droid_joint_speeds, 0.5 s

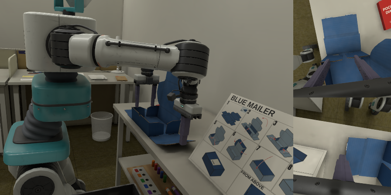R joints 90 37 -108 93 -91 73 -123, 483 -188 48, 0 -2 -100, 1 100 -2, 0. L joints 82 42 -90 98 84 -85 -34, 475 195 85, 1 0 -100, 100 0 1, 81. Torso joints 356. Base. Camera -11 -870 447, 41 87 -27, 91 -40 8

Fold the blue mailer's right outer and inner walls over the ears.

[-0.06, 0.06, -0.09, -0.03, -0.05, -0.12, -0.07, 1.00, 0.00, 0.00, 0.00, 0.00, 0.00, 0.00, 0.00, 0.36, -0.001, 0.000, 0.000, 0.000]
